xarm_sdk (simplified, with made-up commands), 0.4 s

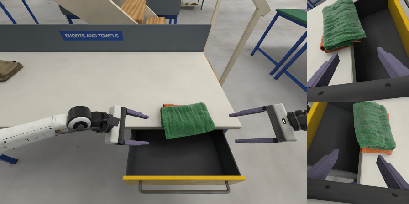R 416 -358 871, 23 71 -67, 95 -2 31, 100. L 407 34 870, 22 -71 -67, -95 -1 -30, 100. Base. Head 0 49. Camera 148 0 1356, 65 0 -76, 0 -100 0
right.set_servo_cartesian([415.9, -358.2, 871.4, 155.2, -42.6, 106.2])
right.set_gripper_position(663)
left.set_servo_cartesian([407.4, 34.1, 870.4, -155.8, -42.6, -106.3])
left.set_gripper_position(664)
base.move(0.0, 0.0, 0.0)
head.move(0.0, 49.3)

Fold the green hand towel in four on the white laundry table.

right.set_servo_cartesian([405.3, -325.4, 869.7, 147.6, -29.5, 106.8])
right.set_gripper_position(624)
left.set_servo_cartesian([393.8, 0.2, 868.9, -147.6, -29.5, -107.0])
left.set_gripper_position(624)
base.move(0.1, 0.0, 0.0)
